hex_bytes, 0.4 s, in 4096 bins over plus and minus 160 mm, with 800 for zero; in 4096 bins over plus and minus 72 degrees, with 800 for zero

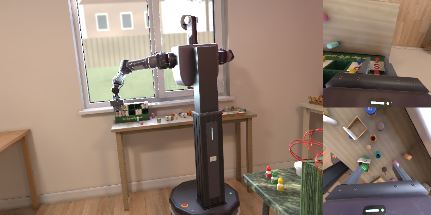R 307 360 2115, 0 100 0, 46 0 89, 90. L -410 384 2032, -1 100 6, -99 0 -14, 40. Base. Camera 481, -1 17 98, 100 7 0

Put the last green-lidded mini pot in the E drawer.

7FE7FA7FC8008008002E475F80280D800800800A29800800800
